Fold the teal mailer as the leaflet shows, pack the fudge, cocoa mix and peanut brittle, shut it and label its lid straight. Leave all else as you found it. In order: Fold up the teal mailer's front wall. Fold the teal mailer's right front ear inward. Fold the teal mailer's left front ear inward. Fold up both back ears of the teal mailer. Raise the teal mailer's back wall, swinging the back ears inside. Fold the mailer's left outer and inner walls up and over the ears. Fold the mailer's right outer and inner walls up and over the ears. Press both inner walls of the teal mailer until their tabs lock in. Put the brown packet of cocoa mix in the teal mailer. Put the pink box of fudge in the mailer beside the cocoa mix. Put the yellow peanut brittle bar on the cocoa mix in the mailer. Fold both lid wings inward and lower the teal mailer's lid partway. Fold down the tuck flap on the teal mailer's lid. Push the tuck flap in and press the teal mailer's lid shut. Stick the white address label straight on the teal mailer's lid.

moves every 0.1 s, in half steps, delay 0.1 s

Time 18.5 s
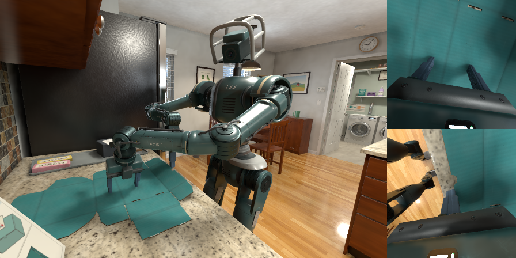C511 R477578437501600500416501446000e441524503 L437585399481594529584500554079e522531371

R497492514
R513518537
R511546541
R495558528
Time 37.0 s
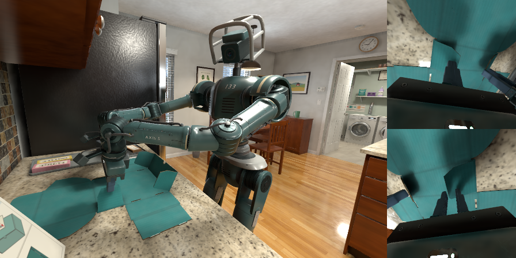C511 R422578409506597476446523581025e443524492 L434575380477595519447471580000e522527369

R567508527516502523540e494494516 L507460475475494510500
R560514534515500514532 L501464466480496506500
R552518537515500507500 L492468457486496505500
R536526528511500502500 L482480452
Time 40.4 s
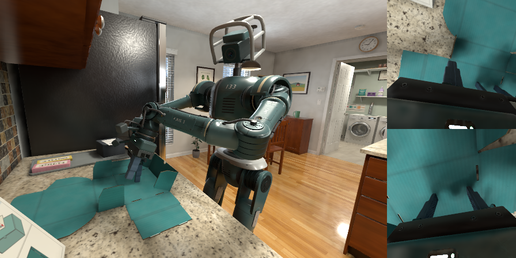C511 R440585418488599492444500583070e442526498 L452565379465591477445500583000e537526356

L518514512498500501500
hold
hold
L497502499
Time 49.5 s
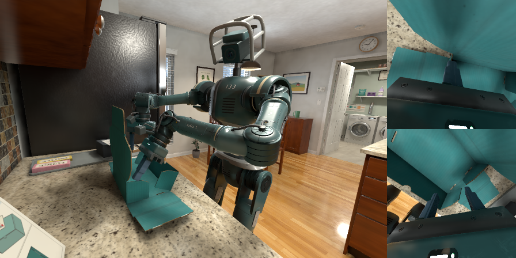C511 R442560434495600496401494489062e437510512 L454567381453582469444499583000e541528354

R482500527506434498500
R479504526506438498500
R484504516503462501500
hold
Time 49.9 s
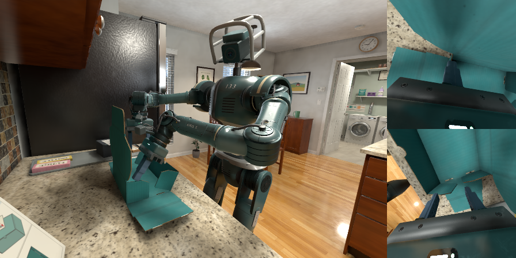C511 R438560440497600498416497445062e437509516 L454567381453582469444499583000e541528354

hold
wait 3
R498502497
hold
hold
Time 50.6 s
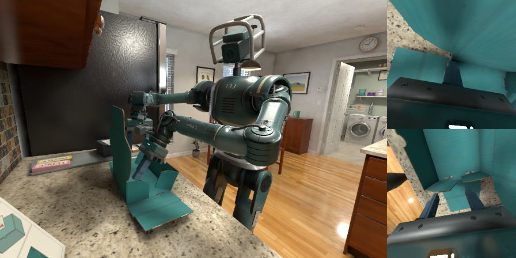C511 R438560440497600498417496444062e437509516 L454567381453582469444499583000e541528354

hold
R499518496
R500532493
R493532490
R484522487
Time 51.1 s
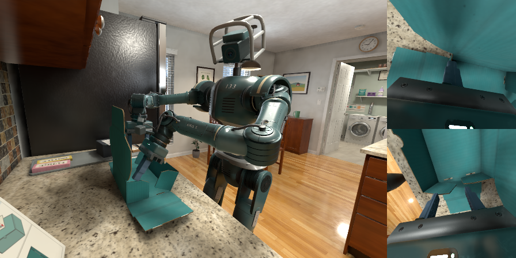C511 R438563439497600498417496444062e437511515 L454567381453582469444499583000e541528354

R477522484
R475528481
R480532485
R486534490
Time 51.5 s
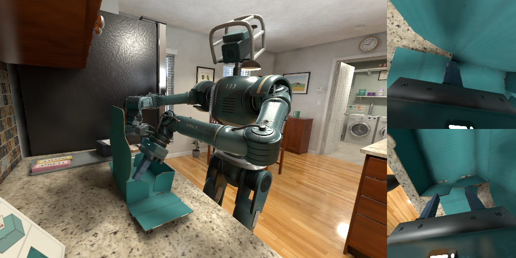C511 R434566435497600498417496444061e437512512 L454567381452582469444499583000e541528354

R493536497
R502536503
hold
R510532508
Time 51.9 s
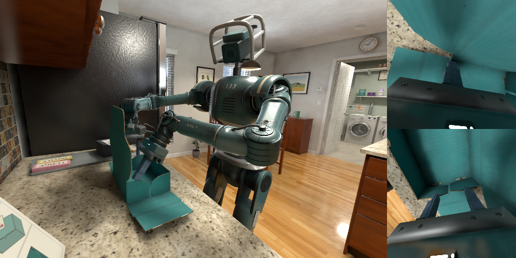C511 R430568433496600497417495444060e437513510 L454567381452582469444499583000e541528354

hold
hold
L510496493503498493540
L523478487505498489540
R507530507 L543476468510500483540
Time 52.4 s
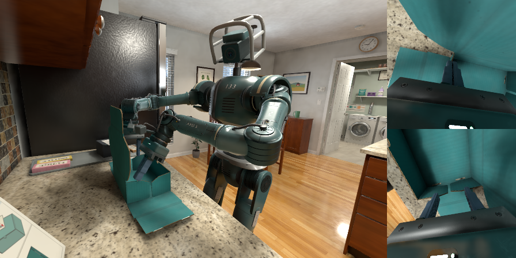C511 R431568433497600497417496444061e438513510 L457564379456585470443500582010e542526352

L564488451517500476540e552474467
L576498438520500472540e564476466
L580506433521500471540e566482472
L576520433520500472533e565488477
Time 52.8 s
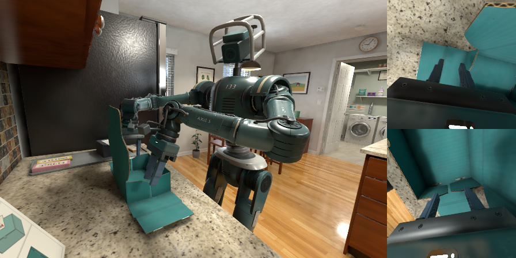C511 R431568433497600497417496444061e438513510 L473564367473595483444499583046e556522346

L569532431516500474500e555492484
Re501504502 L566544430515500475500e551496489
L565548431516500477500
L559552438515500480500
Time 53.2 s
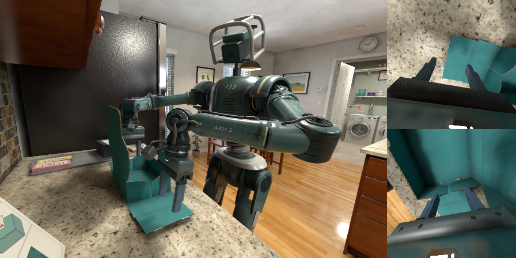C511 R431568433497600497417496444061e437512510 L488572352491599495444500583070e567521343

L548554446510500483500
L529560465505500489500
L511560485502498496500
L502538496
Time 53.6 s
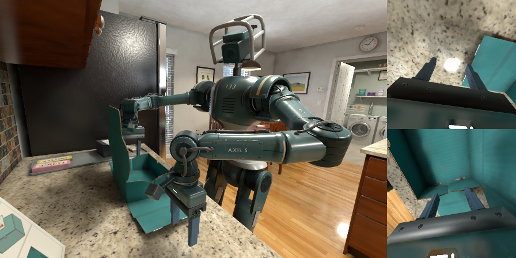C511 R431568433497600497417496444061e437512510 L495585344499600501443499582070e571524343

hold
hold
L500500500
hold
L495500503
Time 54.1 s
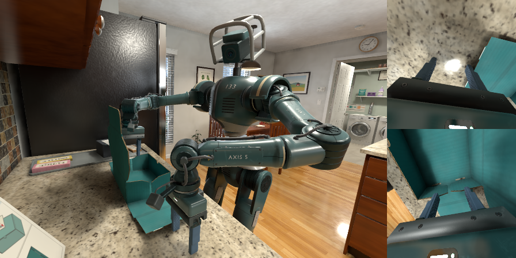C511 R431568433497600497417496444061e437512510 L495586343499600500443499582070e571524344

L487500513500502500500
L485492517
L489476512
L487462516
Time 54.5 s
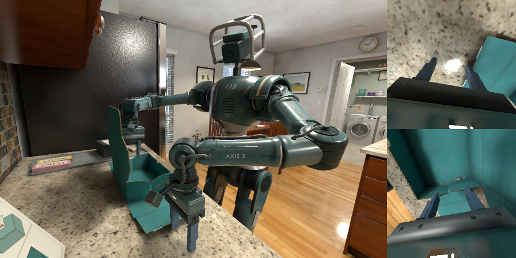C511 R431568433497600497417496444061e437512510 L494585345500600500444500583069e569524344

L485454520
L481448525
L477444530
L471438539
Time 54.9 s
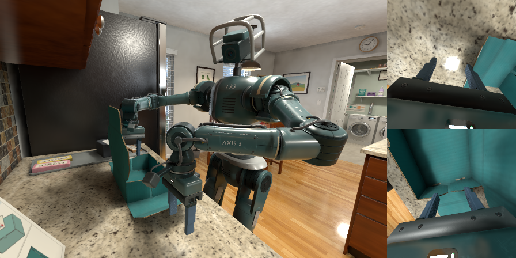C511 R431568433497600497417496444061e437512510 L492574348500600500444500583069e566521343

R507530507502500499500 L465438548e455478502
L456438559
L448442572
L444454577
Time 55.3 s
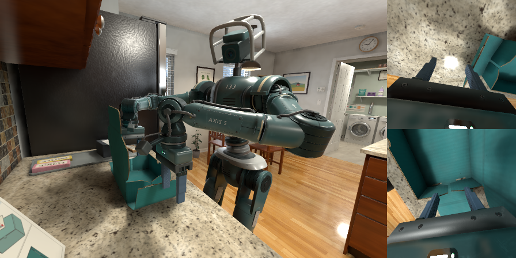C511 R431568433498600498417497444061e437512510 L484560360499600500444500583070e555517344

L444474575
L447494571
L450510568
L456518559
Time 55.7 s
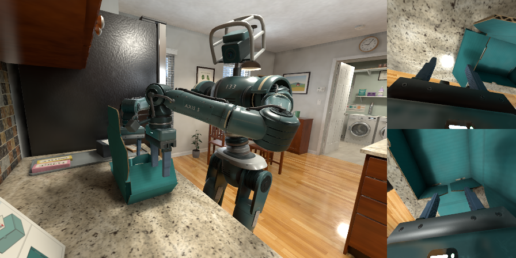C511 R431568433497600497417495444060e437512510 L475555374500600500444500583070e544517349

L465522548
L473526535e472506519
L479534526
L485536517
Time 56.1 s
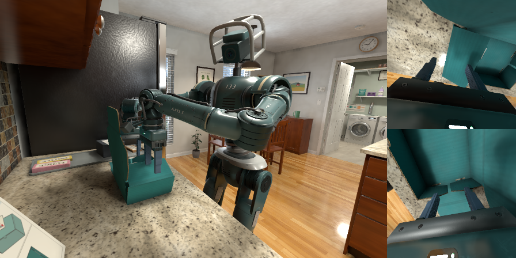C511 R431568433496600497417495444060e437512510 L466560386500600500444500583070e534519355

L493534507
L497530499
L501530497
L501528497
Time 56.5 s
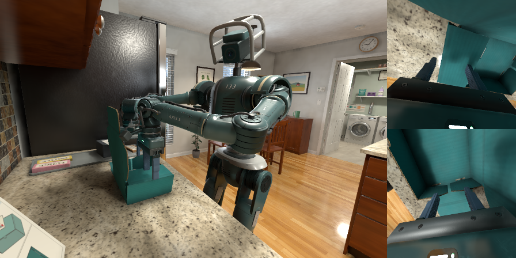C511 R431568433496600497417495444061e437512510 L465565388499600501444499583070e533522356

hold
hold
hold
L498522497498500497460
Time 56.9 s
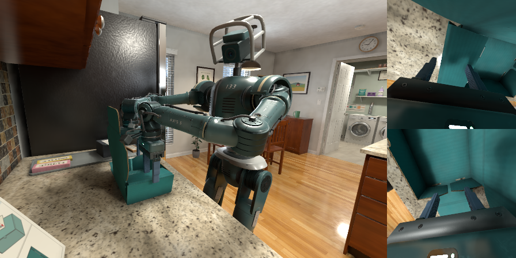C511 R431568433496600497417495444061e437512510 L465568388499600501444498583070e534523356

L498532497498498497460
L500538493498498497460
L504542488495498496460
L505546487495498496460
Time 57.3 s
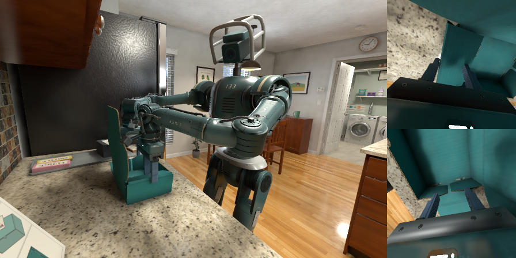C511 R431568433497600496417495444061e437512510 L464569389498600502444497583052e534524357

L505554487495498493460
L505560487494498492460
L505566487494498492460
L505570487494498492460
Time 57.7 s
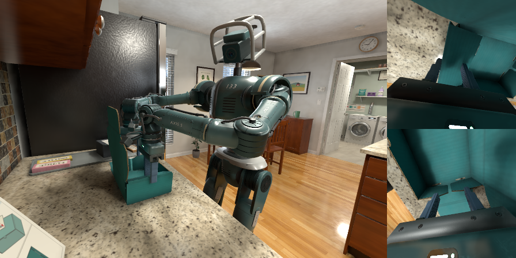C511 R431568433496600496417495444060e437512510 L464570389496600503444496583046e534524357

L505572487
L505574487
R492506496502500499500 L492506496502500499510
hold
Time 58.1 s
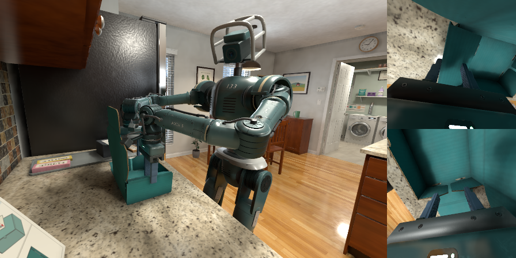C511 R431568433496600497417495444061e437512510 L464570389495600505444493583045e535525356

L493508497496500498497
R499510503
hold
R501510502500500500500
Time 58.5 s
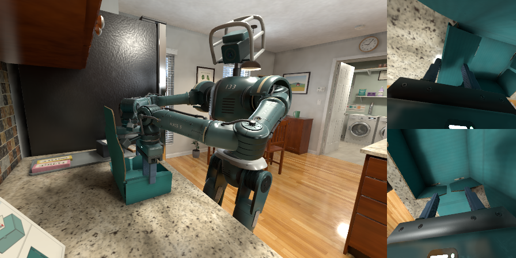C511 R430567433497600497417495444062e437512510 L463570389495600505445493583047e534525357

hold
hold
R508518504502500499500 L498498501493500493503
R515524507503500498500 L496494505488500489500
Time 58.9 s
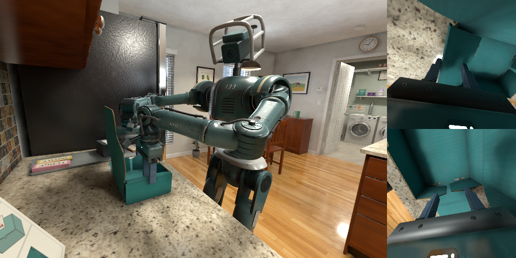C511 R430567433496600496417495444062e437512510 L463570389496600505445493583047e534525357

R516530509 L492494510
R513536508 L492498513496500498500
L495506506
R510536508 L497510502
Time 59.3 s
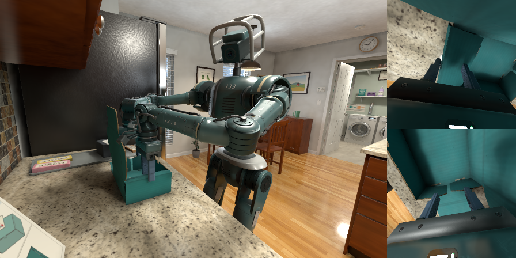C511 R431568433496600497417495444060e437512510 L462569391501600499444501583050e530523359

hold
hold
hold
L500514500
